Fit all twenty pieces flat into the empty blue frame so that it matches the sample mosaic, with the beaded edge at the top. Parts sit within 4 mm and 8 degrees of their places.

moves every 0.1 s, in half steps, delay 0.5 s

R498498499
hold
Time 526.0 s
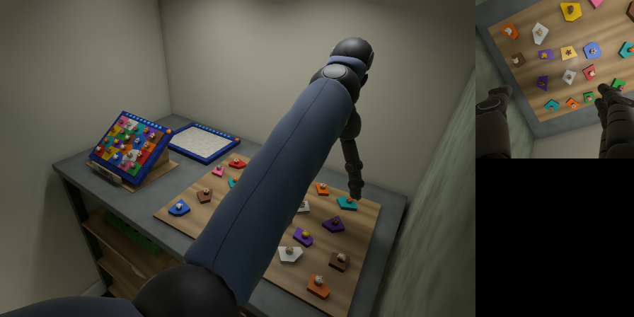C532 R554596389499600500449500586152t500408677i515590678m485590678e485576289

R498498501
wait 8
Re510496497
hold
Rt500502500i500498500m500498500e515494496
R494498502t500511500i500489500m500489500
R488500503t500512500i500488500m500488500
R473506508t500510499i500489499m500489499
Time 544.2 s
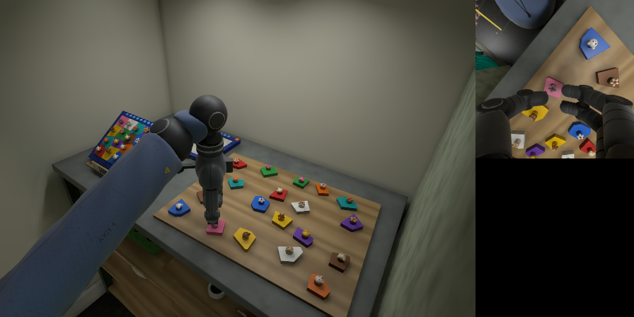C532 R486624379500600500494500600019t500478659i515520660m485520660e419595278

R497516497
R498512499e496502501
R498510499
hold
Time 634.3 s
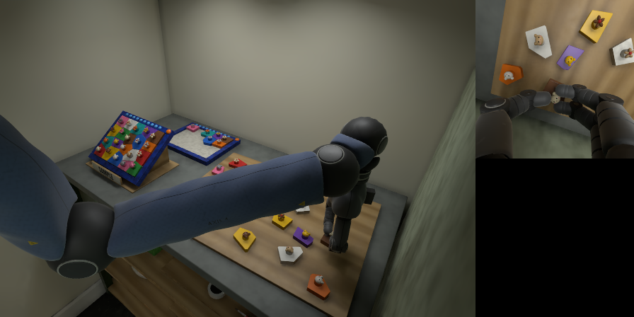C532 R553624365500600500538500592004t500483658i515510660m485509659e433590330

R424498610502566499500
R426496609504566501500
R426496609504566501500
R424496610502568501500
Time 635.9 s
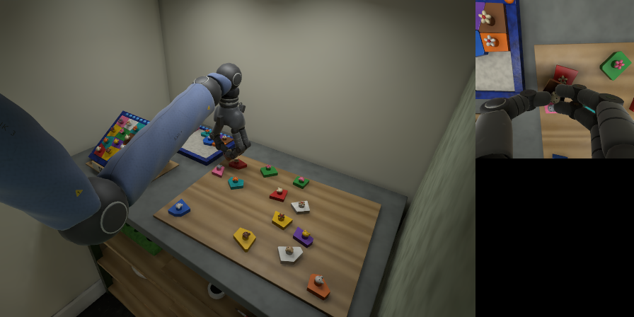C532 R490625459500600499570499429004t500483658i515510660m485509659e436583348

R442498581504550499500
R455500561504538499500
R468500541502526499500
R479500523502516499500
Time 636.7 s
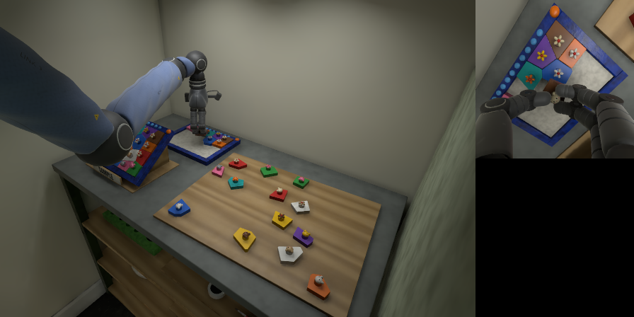C532 R464626500500600500493500400004t500483658i515510660m485509659e427567382

R499508496
R499502496
R499498498
Rt500503498m500499500
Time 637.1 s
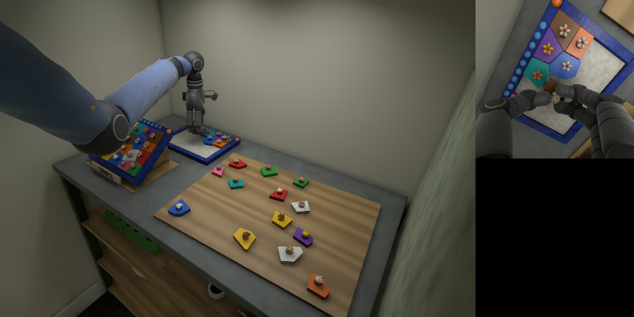C532 R462627502500600500488500401004t500483658i515510660m485509659e424566384

hold
hold
hold
hold
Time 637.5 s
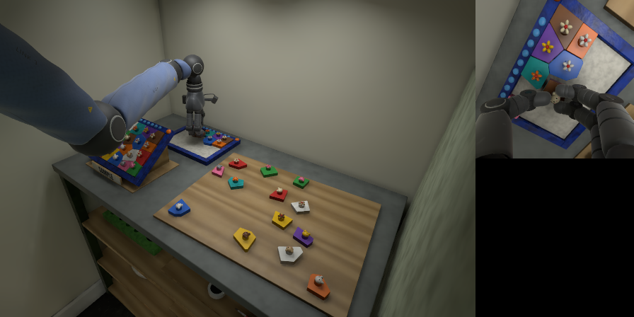C532 R461630502500600500488500401004t500483658i515510660m485509659e423566384

hold
R499498496
hold
hold
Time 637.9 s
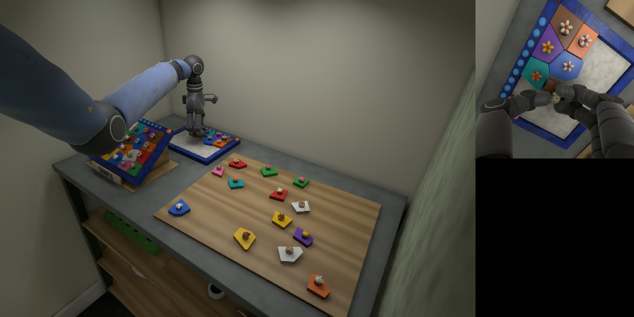C532 R462630502500600500488500401004t500483658i515510660m485509660e423566384

hold
R502496499499500502500
R504498499497500505500
R504502499
R499506498e493498504
R497506497
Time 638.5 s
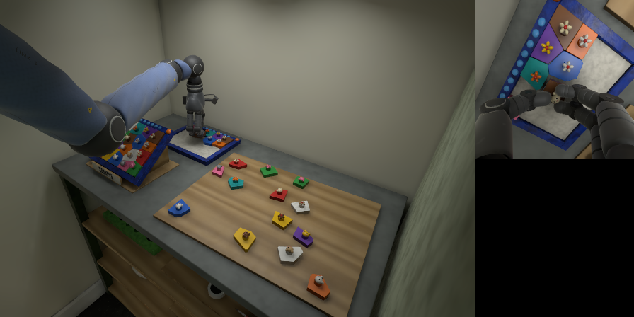C532 R462630502500600500488500401004t500483658i515510660m485509660e423566383

R497504497
R499504498
R499504498
R499504498
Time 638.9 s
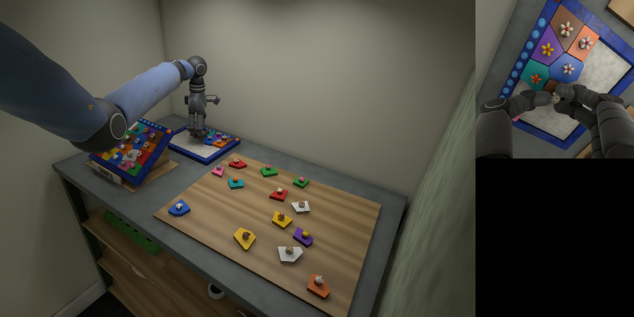C532 R463631502498600499488499401004t500483658i515510660m485509660e423565384

R501502498
R502500499
hold
hold
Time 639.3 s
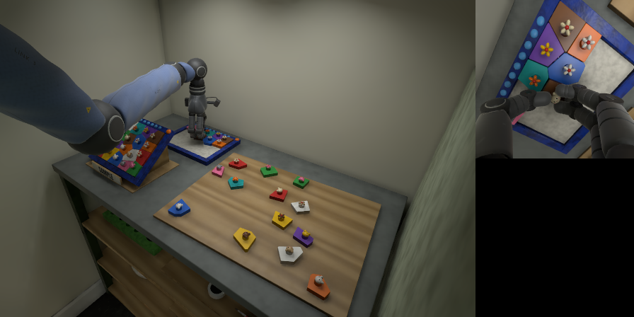C532 R463633502498600499488499401004t500483658i515510660m485509660e423566384

hold
hold
hold
hold
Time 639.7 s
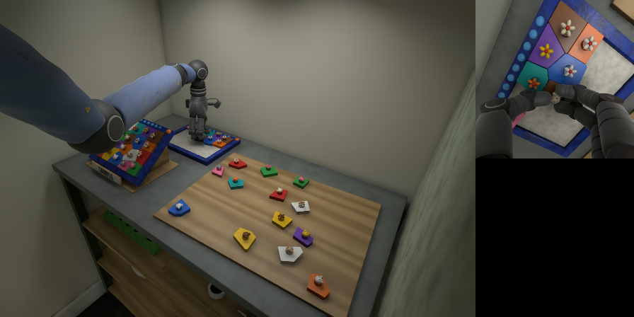C532 R463634502498600499488499401004t500483658i515510660m485509660e422565385

Rt500501500i500499500
Rt500499500i500499500m500499500
Rt500498500i500501500m500502500
Rt500497500i500503500m500503500
Rt500497500i500504500m500505500
hold
Rt500501500i500504500m500505500
hold
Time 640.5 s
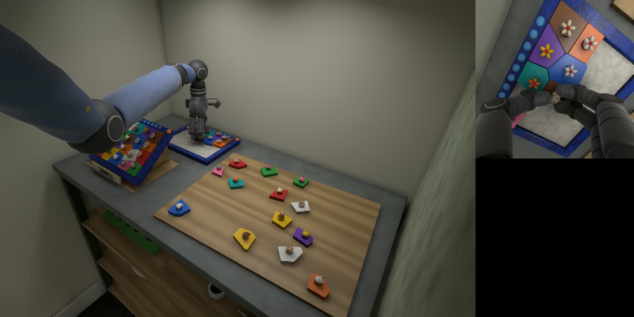C532 R463634502498600499488499401006t500482658i515511660m485510660e422565385

R497494497
hold
R499490498i500501500
R499484498
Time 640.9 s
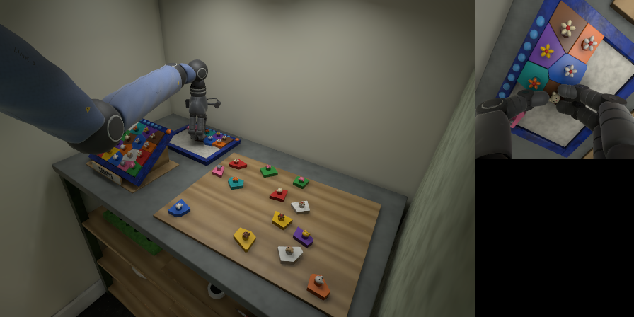C532 R463634502498600499488499401013t500479658i515515660m485515660e422565385

R499474498500498500500
R501466496500494500500
R507464490500486500500
R516470483500476500500
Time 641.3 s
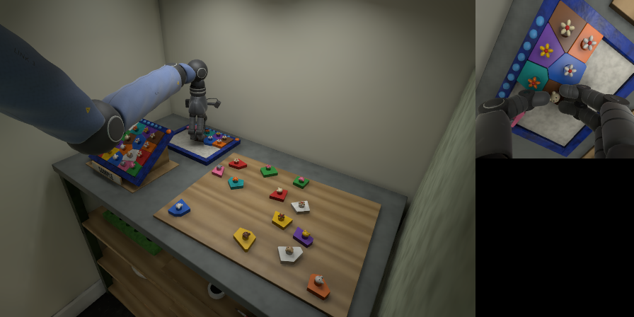C532 R463633502498600499488499401013t500481658i515517660m485517660e423566384

R526480476500460500500
R536488467500442500500
R546496457501428502500
R551496452502418501500
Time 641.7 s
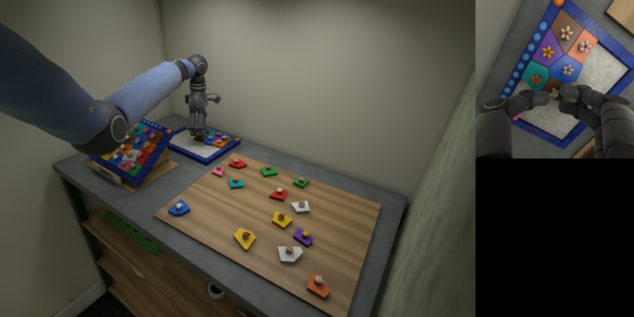C532 R465627501498600499496499400014t500481658i515517660m485517660e426566383

R554496449502414501500
R556498448502414499500
R556498450500412500500
R554496451500412500500
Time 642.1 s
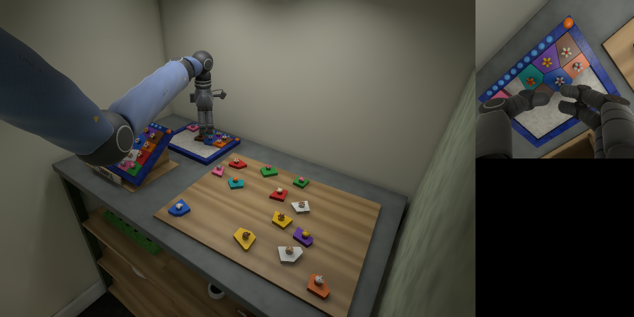C532 R472625495498600499534499406014t500481658i515517660m485517660e430570376

R554496451502412499500
R556498448502412499500
R556496448500412500500
R554498449500412500500
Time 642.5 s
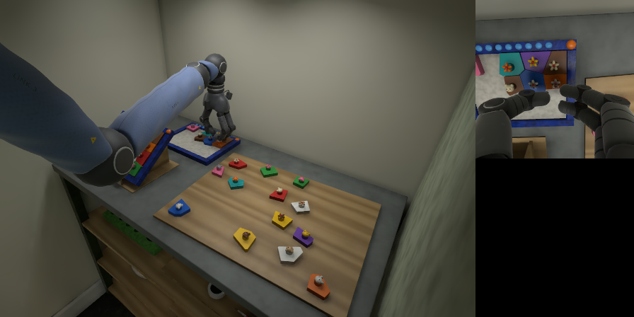C532 R484625484499600499584501446014t500481658i515517660m485517660e432575367

R554496451502412499500
R554496451500414500500
R556496450499412498500
R556496450499412498500
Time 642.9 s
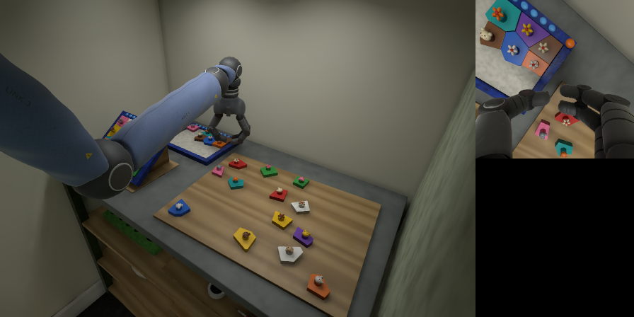C532 R497625473499600499600501510014t500481658i515517660m485517660e433578362

R554496449500412500500e518490511
R554496449500412500500e519486515
R551498454499418498500e526486511
R547502459499428498500
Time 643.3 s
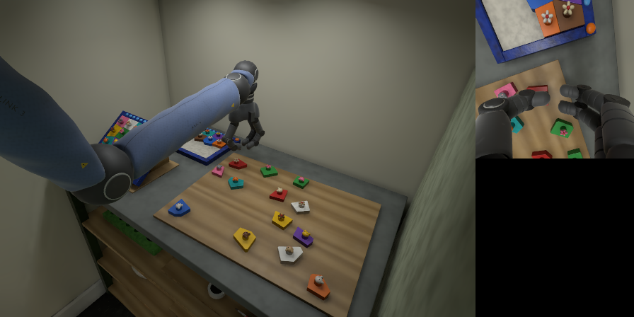C532 R509625463499600500572500569014t500481658i515517660m485517660e434579360

R536506467498442499500
R526508474498458501500
R516508483500472500500
R508504491500486500500
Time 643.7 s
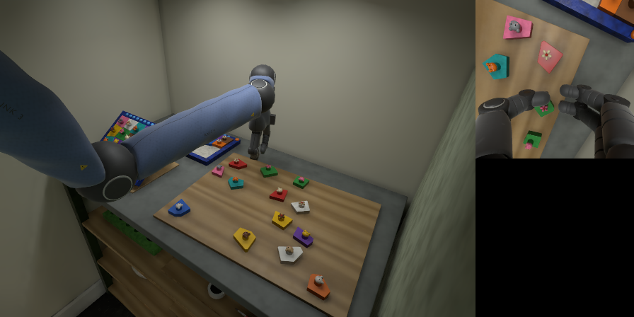C532 R523626451500600501509499600014t500481658i515517660m485517660e436577361

R503500495499494498500
hold
R497496497500500500500
hold
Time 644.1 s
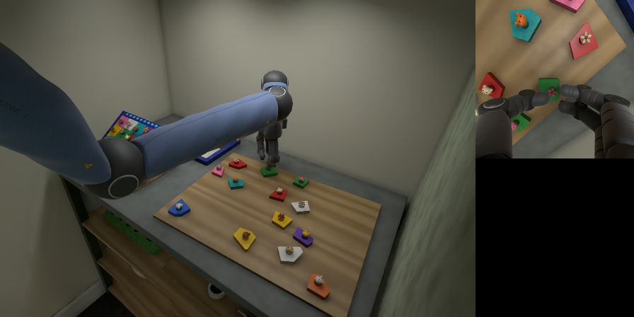C532 R528628446500600501481499598014t500481658i515517660m485517660e440576361

hold
hold
R495504497500498500500t500497500i500503500m500504500
R493510496
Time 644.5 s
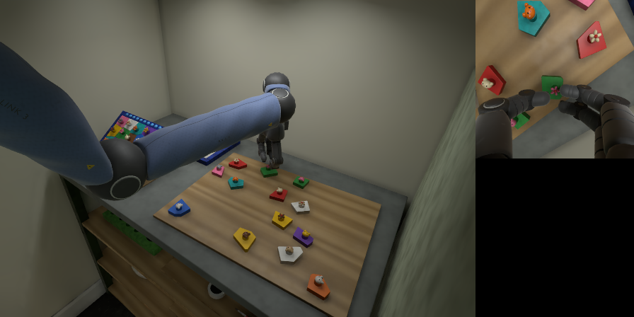C532 R528629446500600500479500598014t500481658i515517660m485517660e440576361

R495518497m500503500
R498522499
R497520497
R497514497
R498504499
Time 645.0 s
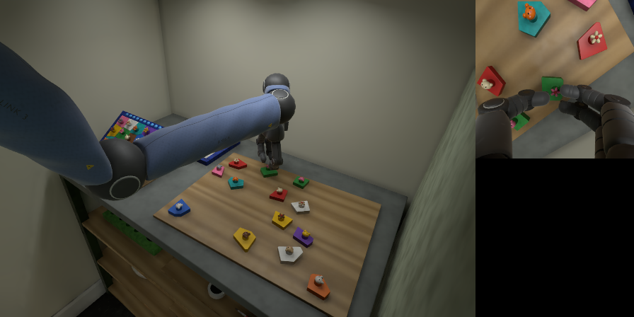C532 R528631446500600500478500597019t500479658i515520660m485520660e440576360

R498500499
hold
Rt500500501i500501501
hold
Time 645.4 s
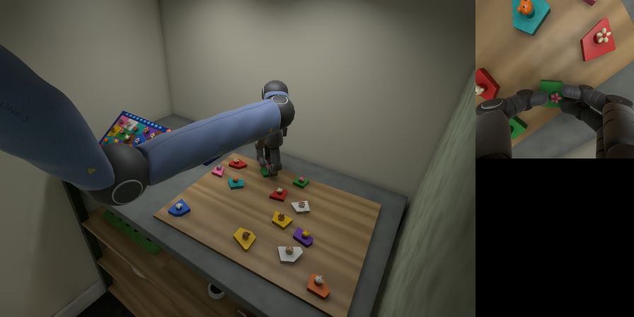C532 R528635445500600500478500598019t500478658i515520660m485521660e442577357

hold
Rt500505500i500496500m500496500
hold
Ri500495500m500495500
Rt500498501i500496501m500496501
R498500499i500496501m500496501
Ri500496500m500496500
Ri500495500m500495500
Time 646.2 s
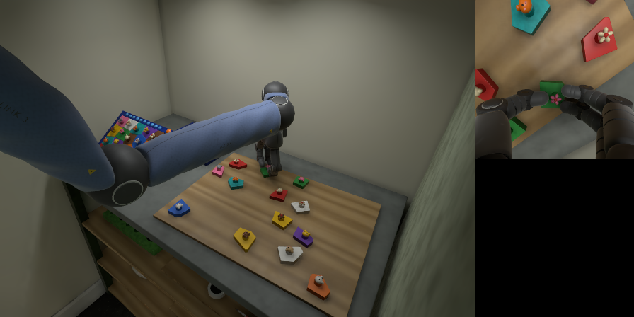C532 R528635446500600500478500598014t500482658i515518660m485518660e442577357

Ri500495500m500495500
hold
Rt500502500i500501500m500501500
Rt500504499i500501500m500500499
Rm500499499
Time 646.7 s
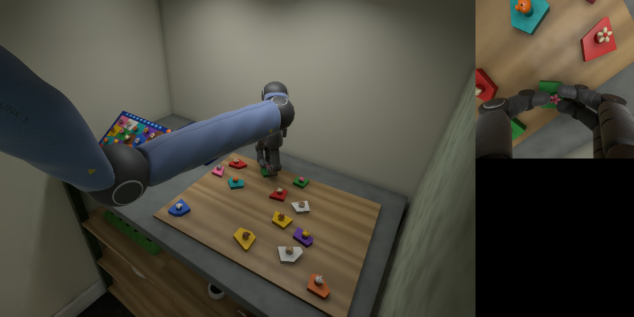C532 R528635446500600500478500598008t500481658i515512660m485512660e442577357

Rt500503499i500499499m500497499
hold
R498498499i500498500
hold
R498494499
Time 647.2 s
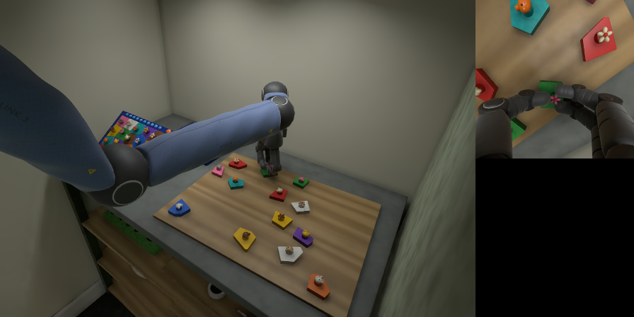C532 R528635446500600500478500598005t500482658i515510659m485511659e442577357

R498488499
R498480499
R498470499
R496466499
R492466502
R482468511500506500500
R471470523499510498500
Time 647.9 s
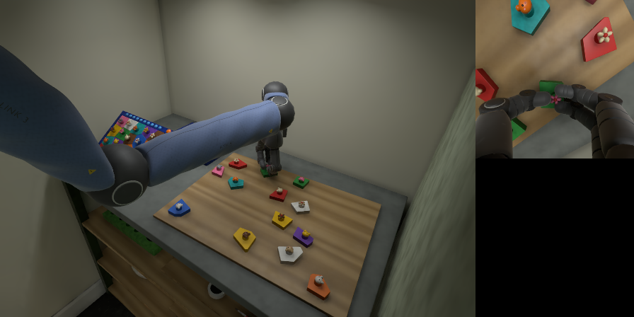C532 R528634446500600500478500598004t500483658i515509660m485510660e441577358

R457476538499516498500
R440488551500522500500
R425494564500528500500
R415496573500532500500
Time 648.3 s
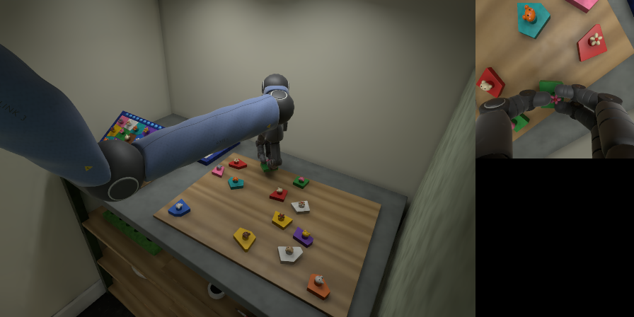C532 R527628446500600501478499598004t500483658i515509660m485510660e438576362

R410496576500534500500
R410496576501534502500
R410496576502534501500
R410496576502534499500
